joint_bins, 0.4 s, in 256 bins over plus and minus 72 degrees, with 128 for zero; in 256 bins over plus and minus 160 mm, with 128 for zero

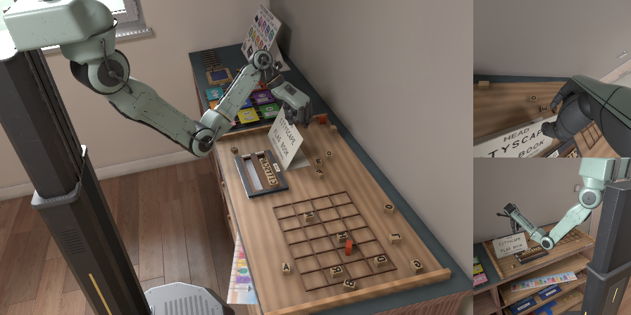R joints -30 29 94 -37 -107 60, 650 203 1010, 2 3 -100, 70 -71 -1, 22, tips 19 28 149, 20 85 150, 8 52 89, -13 48 79. Torso joints 704. Base. Camera 280 -1024 1802, 9 81 -58, 98 -19 -12

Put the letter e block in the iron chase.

134 146 90 125 126 162 47 128 128 128 128 128 128 128 128 128 128 128 128 128 128 128 128
